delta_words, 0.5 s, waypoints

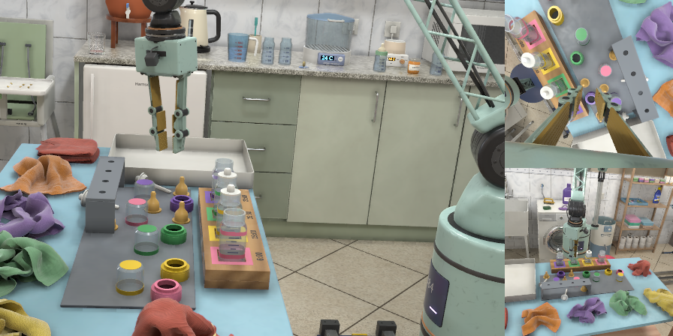R -156 477 1625, 8 100 -1, -88 8 46, 34. Base. Camera 683, 2 31 95, 100 -8 0

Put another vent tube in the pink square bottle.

R left 124 down 31 away 29 tipaway 3 cw 33 tipright 4 B500500500
